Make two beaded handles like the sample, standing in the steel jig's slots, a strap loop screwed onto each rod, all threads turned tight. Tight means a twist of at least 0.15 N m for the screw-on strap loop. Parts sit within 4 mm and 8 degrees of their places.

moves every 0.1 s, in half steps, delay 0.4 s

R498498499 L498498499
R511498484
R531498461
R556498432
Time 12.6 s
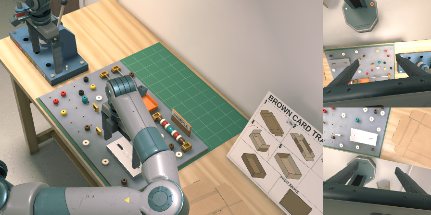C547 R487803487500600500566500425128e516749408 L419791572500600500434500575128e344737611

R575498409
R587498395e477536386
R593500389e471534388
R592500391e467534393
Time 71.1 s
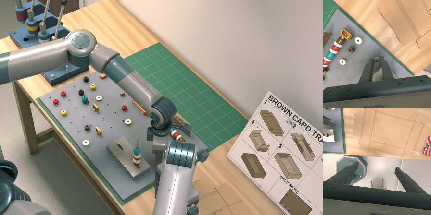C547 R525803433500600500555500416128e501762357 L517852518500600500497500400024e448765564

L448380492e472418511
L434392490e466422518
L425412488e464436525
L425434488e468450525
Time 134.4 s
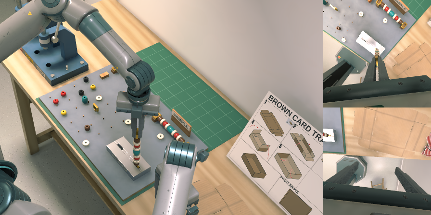C547 R525803433500600500555500416128e501762357 L498816514500600500600500490008e433723564

L498498501500644500500e514546525
L496498501500652500500
L496498501500656500500
L496498501500658500500
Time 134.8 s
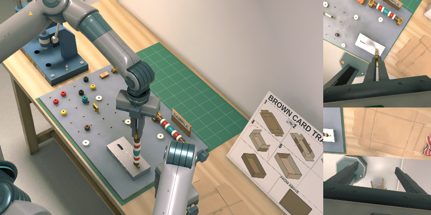C547 R525803433500600500555500416128e501762357 L498816514500600500591500459008e434727566

L498500501500658500500
L498500501498654499500
L498500501498652499500e511542511
L498498499500650500500
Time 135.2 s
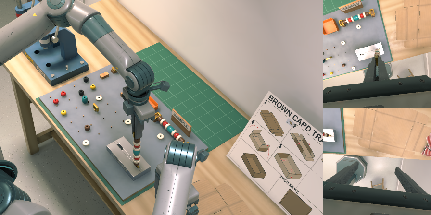C547 R525803433500600500555500416128e501762357 L498816514500600501518501402008e436734570

L496498499500650500500
L496500499500650500500
L496500499499652502500
L496500499499652502500
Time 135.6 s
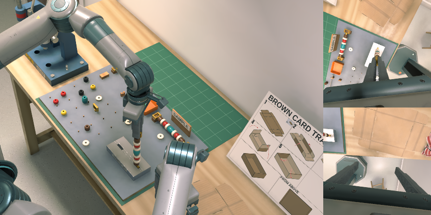C547 R525803433500600500555500416128e501762357 L498816514500600500445500417008e437741573

L496500499499650502500e510532503
L496500501499650502500
L496500501499650502500
L496500501499650502500
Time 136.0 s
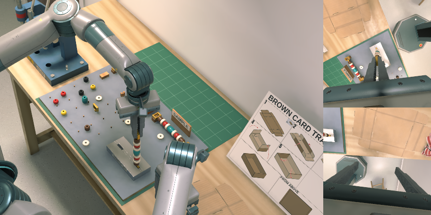C547 R525803433500600500555500416128e501762357 L498816514500600501400500498008e438747575

L496500501499650502500
L496500501499642502500
L496500501499632502500
L496500499499594502500
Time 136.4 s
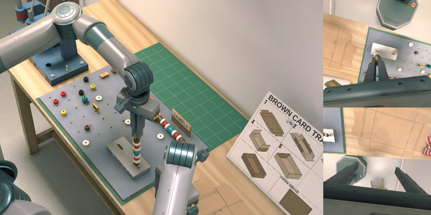C547 R525803433500600500555500416128e501762356 L498816514501600501432500574008e439751576

L496500499499554502500
hold
hold
hold
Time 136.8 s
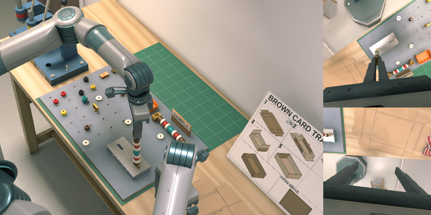C547 R525803433500600500555500416128e501762356 L498816514501600500494500600008e440756576

hold
L496500501499500502533
hold
hold
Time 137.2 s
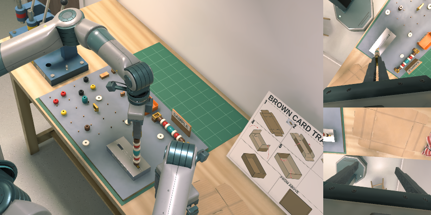C547 R525803433500600500555500416128e501762356 L498816514501600500510500600008e440756576

hold
L498496501500486500500
L498496501500450500500e499488496
L498496501501412498500
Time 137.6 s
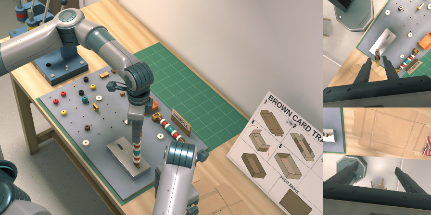C547 R525803433500600500555500416128e501762356 L498817514500600500510500600041e440756576

L496498501501380498500
L496498501500362500500
L498498501500354500500
L498498501500350500500
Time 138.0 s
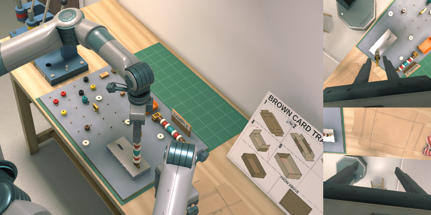C547 R525803433500600500555500416128e501762357 L498816514500600500488500599041e440755576

L498498499500350500500e496472493
L498498499501350498500
L498496501501350498500
L496498501501350498500
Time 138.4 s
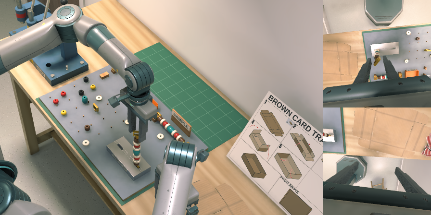C547 R525803433500600500555500416128e501762357 L498816514499600500421499561041e439751575

L496498501498350499500
L496498499498350499500
L498498501500350500500e495466486
L498496501501350498500
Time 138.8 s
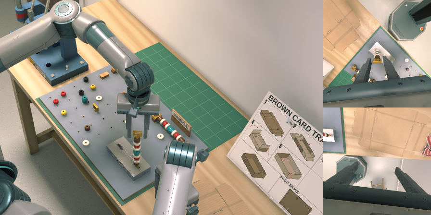C547 R525803433500600500555500416128e501762357 L498816514500600500405500470041e438746574

L498498501501348498500
L496498501501346498500
L496498499500344500500
L498498499500342500500e493456473
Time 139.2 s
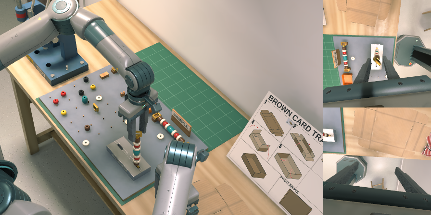C547 R525803433500600500555500416128e501762357 L498816514500600500460500408041e437740573

L498496501500342500500
L498496501501342498500
L496496501501352498500
L496498501500364500500
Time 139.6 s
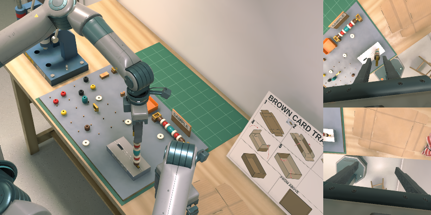C547 R525803433500600500555500416128e501762357 L498817514500600500546500411041e435734570

L498498501500400500500
L498498501500442500500
hold
hold
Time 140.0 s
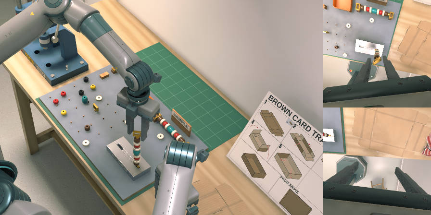C547 R525803433500600500555500416128e501762357 L498816514500600500594500465041e433726566

hold
hold
L498498501500500500460
hold
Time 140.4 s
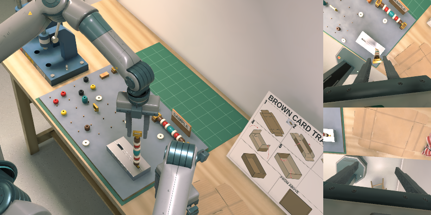C547 R525803433500600500555500416128e501762357 L498816514500600500600500490041e433724564

hold
hold
L496498501500512500500
L496498501500544500500
L496498499500584500500
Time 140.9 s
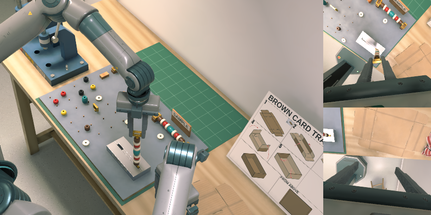C547 R525803433500600500555500416128e501762357 L498816514500600500600500490029e433724564

L496500501500620500500
L498500501500642500500
L498500501500652500500
L498500501500656500500e513548522
L498500501500658500500
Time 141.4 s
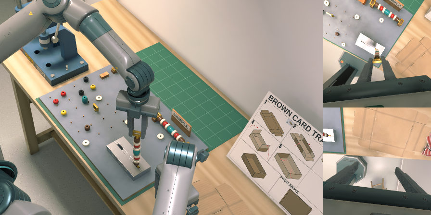C547 R525803433500600500555500416128e501762357 L498816514500600501589500454029e434727566

L496500501499658502500
L496500501499656502500
L496500501500652500500
L496500501500650500500
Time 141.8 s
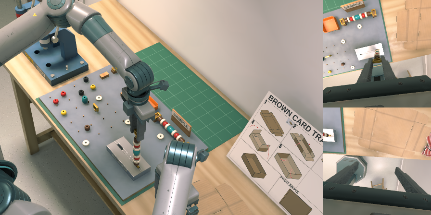C547 R525803433500600500555500416128e501762357 L498816514500600500522500402029e435735571

L496500499499650502500e511536505
L496500499499650502500
L498500499501650502500
L496500501500650500500
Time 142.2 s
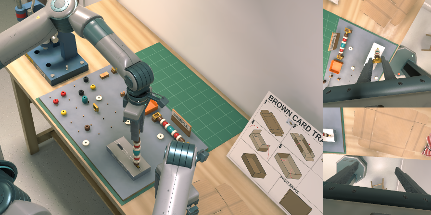C547 R525803433500600500555500416128e501762357 L498816514501600500439500420029e437742574

L496500501500650500500
L496500501500650500500
L496500501502650501500
L498500501502650501500
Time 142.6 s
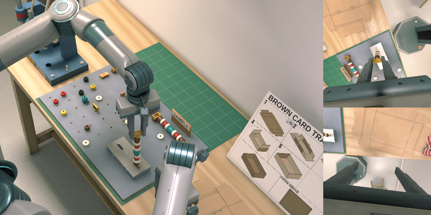C547 R525803433500600500555500416128e501762357 L498816514500600500402500483029e438747575

L498500501502650501500e507522498
L498500501502646501500
L498500501502636501500
L498500501500604500500
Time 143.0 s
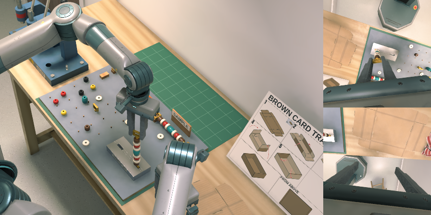C547 R525803433500600500555500416128e501762357 L498816514501600500422501563029e439752576

L498500501500562500500
hold
hold
hold
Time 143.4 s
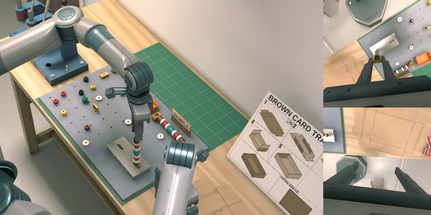C547 R525803433500600500555500416128e501762357 L498816514500600500498500600029e440755576

hold
L496500501500500500512
hold
hold
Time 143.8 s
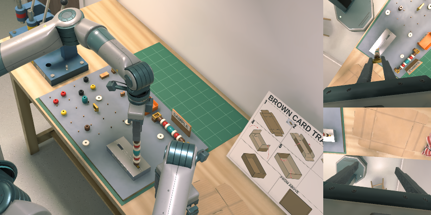C547 R525803433500600500555500416128e501762357 L498816514500600500510500600029e440756576

hold
L498498499500490500500
L498498499500458500500
L498498499500420500500
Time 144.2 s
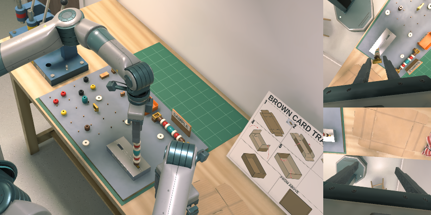C547 R525803433500600500555500416128e501762357 L498817514500600500510500599041e440756576

L498498499501384498500
L496496499500364500500
L496496501500354500500e498474493
L498498501500352500500
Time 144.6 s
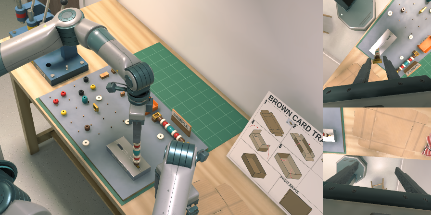C547 R525803433500600500555500416128e501762357 L498817514500600500491500600041e440755576

L498498501500350500500
L498498499500350500500
L498496499500350500500
L496498499500350500500e496472491
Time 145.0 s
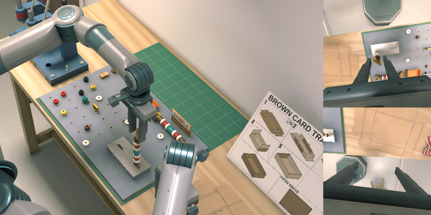C547 R525803433500600500555500416128e501762357 L498816514500600500423500564041e439751576

L496498501501350498500
L496498501501350498500
L498498501501350498500
L498498499500350500500e494464486
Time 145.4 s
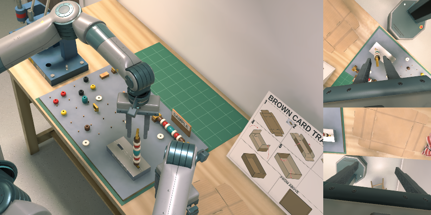C547 R525803433500600500555500416128e501762357 L498817514499600500401499484041e438747575

L498498501500348500500
L498496499500346500500
L498498501501344498500
L498498501501344498500
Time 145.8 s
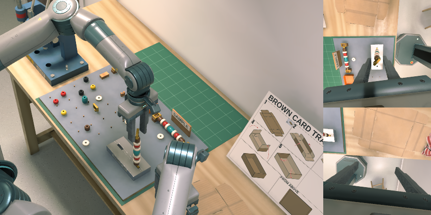C547 R525803433500600500555500416128e501762357 L498817514500600500447500415041e437741573

L496498501501342498500
L496496501500342500500
L496496501500348500500e492454469
L498498501500360500500
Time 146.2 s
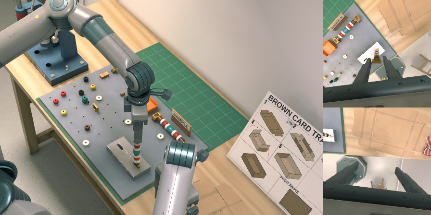C547 R525803433500600500555500416128e501762357 L498817514500600500531500405041e436734570

L498498499501392498500
L498498499501434498500
hold
hold
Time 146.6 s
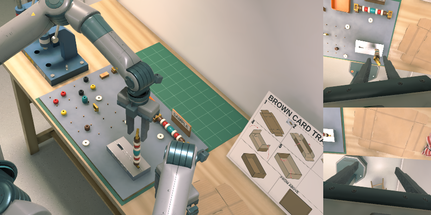C547 R525803433500600500555500416128e501762357 L498817514500600500593500462041e434727566

hold
hold
L496498501500500500460
hold
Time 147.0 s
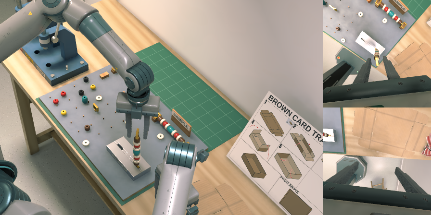C547 R525803433500600500555500416128e501762357 L498817514500600500600500491041e433724564

hold
hold
L498498501500506500500
L498498501500538500500
L498498501500576500500
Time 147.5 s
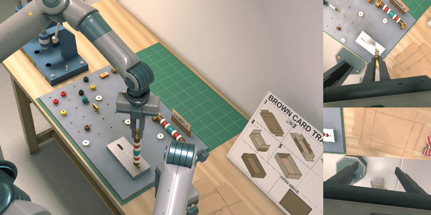C547 R525803433500600500555500416128e501762357 L498817514500600500600500491008e433724564

L498498501500616500500
L498498501500638500500
L498498501500652500500
L496498499500656500500
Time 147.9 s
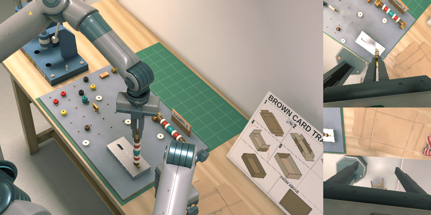C547 R525803433500600500555500416128e501762357 L498817514500600500596500474008e434726565

L496498499500658500500
L496498499500656500500e510542515
L498498501498654499500
L498498501498652499500
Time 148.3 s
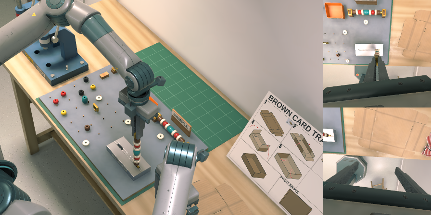C547 R525803433500600500555500416128e501762357 L498817514500600500547500412008e435733570

L498498501500652500500
L496498499500652500500
L496498499500650500500
L496498499500650500500
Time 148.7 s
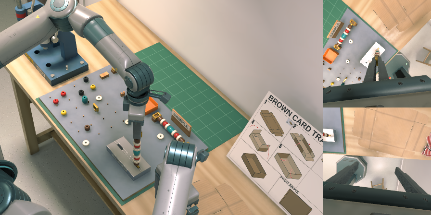C547 R525803433500600500555500416128e501762357 L498817514500600500472500404008e437740573

L498498501500650500500e510532503
L498498501499650502500
L498498501499650502500
L496498501500650500500
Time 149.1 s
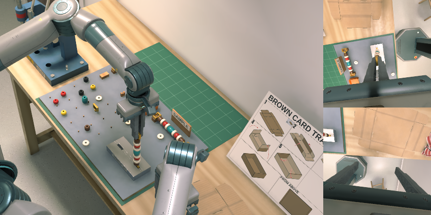C547 R525803433500600500555500416128e501762357 L498817514500600500409500458008e438746575

L496500499500652500500
L496498499500652500500
L496500499500646500500e507522498
L496498501500636500500
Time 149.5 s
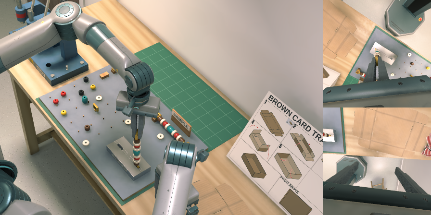C547 R525803433500600500555500416128e501762356 L498817514500600500414500550008e439751576

L496498501500610500500
L498498501500570500500
hold
hold
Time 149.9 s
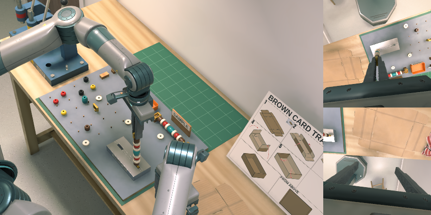C547 R525803433500600500555500416128e501762357 L498817514500600500479500598008e440755576

hold
hold
L496498499500500500533
hold
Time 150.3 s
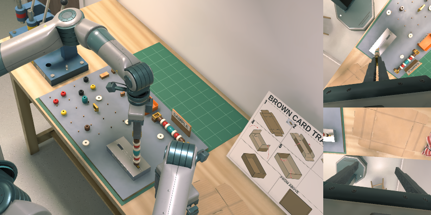C547 R525803433500600500555500416128e501762357 L498817514500600500509500600008e440756576

hold
L498498501
L498498501500496500500
L498498501500466500500
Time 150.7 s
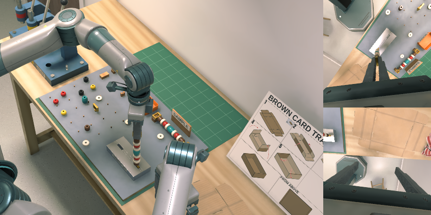C547 R525803433500600500555500416128e501762357 L498817514500600500510500600040e440756576

L496498501500428500500
L496498501500392500500
L496498501500368500500
L496498501500356500500
L498498501501352498500e495474496
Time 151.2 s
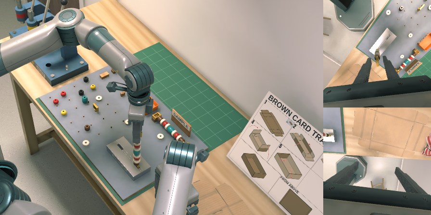C547 R525803433500600500555500416128e501762357 L498817514500600500500500600041e440755576

L498498501501350498500
L496498501500350500500
L496498501500350500500
L498498501500350500500
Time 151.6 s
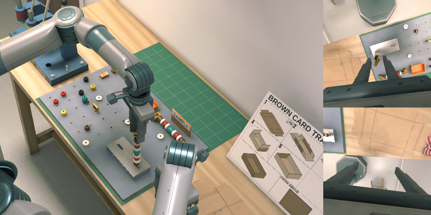C547 R525803433500600500555500416128e501762357 L498817514500600500426500567041e439752576

L498498499500350500500e494470492
L498498499501350498500
L496496499501350498500
L496498501501350498500
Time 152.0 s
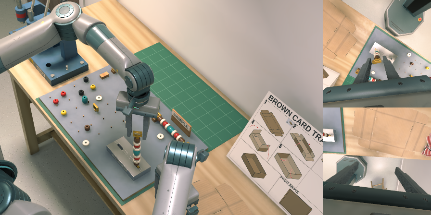C547 R525803433500600500555500416128e501762357 L498817514499600500401499489041e438748575

L496498501500348500500
L498498501500346500500e494464484
L498498501500344500500
L498496499501344498500
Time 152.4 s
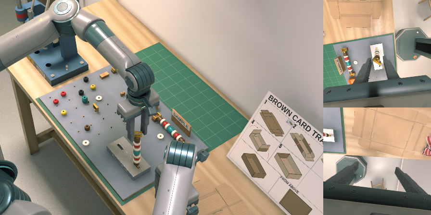C547 R525803433500600500555500416128e501762357 L498817514500600500443500418041e437742573

L498496499501342498500
L496496501501342498500
L496498501500346500500e491456471
L498498501500358500500
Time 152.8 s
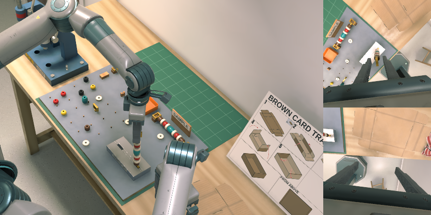C547 R525803433500600500555500416128e501762357 L498817514499600500527500404041e436736571

L498498501500384500500
L498498501500426500500
hold
hold
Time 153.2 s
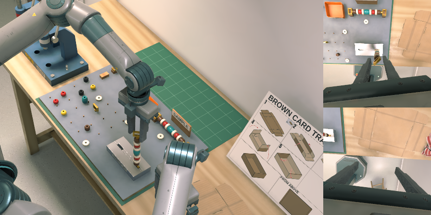C547 R525803433500600500555500416128e501762357 L498817514500600500591500459041e434728567

hold
hold
L498498499500500500460
hold
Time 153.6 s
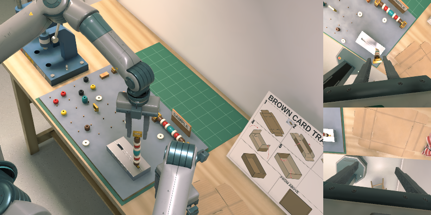C547 R525803433500600500555500416128e501762357 L498817514500600500599500490041e433725565

hold
L496498501
L496498501501502498500
L496498501501526498500
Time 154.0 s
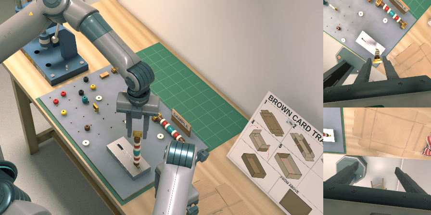C547 R525803433500600500555500416128e501762357 L498817514500600500600500490029e433725565

L498498501500558500500
L498498501500592500500
L498498501498614499500
L498498501498626499500
